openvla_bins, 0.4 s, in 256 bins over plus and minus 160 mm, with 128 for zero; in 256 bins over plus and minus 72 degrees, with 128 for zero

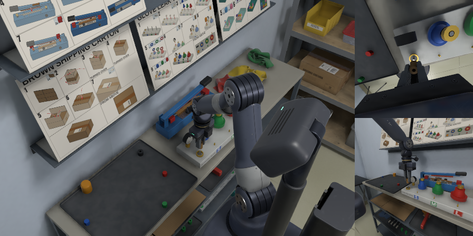R 98 109 1530, 0 71 71, 66 -53 53, 19. Base. Camera 2114, 0 -70 -71

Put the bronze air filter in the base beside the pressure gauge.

128 137 136 128 128 128 23 128 128 128
